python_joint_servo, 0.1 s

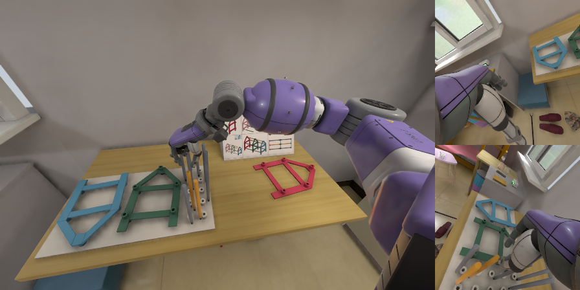R joints 95 65 -70 121 81 -59 9, 461 -155 270, 3 3 -100, 68 73 4, 11, tips 15 28 124, 15 65 126, 6 44 74, -10 40 66. L joints -1 60 72 125 83 -105 7, 295 456 366, 0 0 -100, -100 0 0, 96, tips 15 12 123, 21 -106 124, 4 -106 125, -13 -107 122. Torso joints 470. Base. Head -34 38. Camera 139 -48 591, 65 -44 -62, -56 -83 0
right.servo_j([1.655, 1.131, -1.225, 2.109, 1.408, -1.023, 0.153])
right.gripper.move(0.011)
right.move_thumb(0.015, 0.028, 0.124)
right.move_index(0.015, 0.065, 0.126)
right.move_middle(0.006, 0.044, 0.074)
right.move_ring(-0.010, 0.040, 0.066)
left.servo_j([-0.025, 1.054, 1.251, 2.187, 1.449, -1.835, 0.125])
left.gripper.move(0.096)
left.move_thumb(0.015, 0.012, 0.123)
left.move_index(0.021, -0.106, 0.124)
left.move_middle(0.004, -0.106, 0.125)
left.move_ring(-0.013, -0.107, 0.122)
torso.move(0.470)
base.move(0.000, 0.000, 0.000)
head.move(-0.593, 0.663)

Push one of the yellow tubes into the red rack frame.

right.servo_j([1.648, 1.132, -1.227, 2.107, 1.408, -1.016, 0.149])
right.move_middle(0.006, 0.043, 0.074)
